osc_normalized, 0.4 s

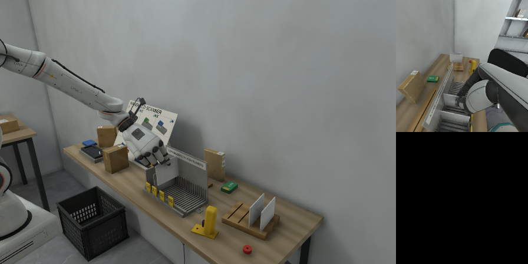R 550 -277 151, 46 -17 -87, -37 -93 -1, 0, tips 22 53 177, 24 72 178, 9 64 89, -14 60 79, -31 59 72. Base. Camera -225 -934 643, 79 51 -35, 54 -84 -3

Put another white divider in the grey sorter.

[0.000, 0.001, -0.021, 0.033, -0.009, -0.001, 1.00, 0.000, 0.000, 0.000, 0.000, 0.000, 0.000, 0.000, 0.000, 0.000, 0.000, 0.000, 0.000, 0.000, 0.000, 0.000, 0.000, 0.000, 0.000]
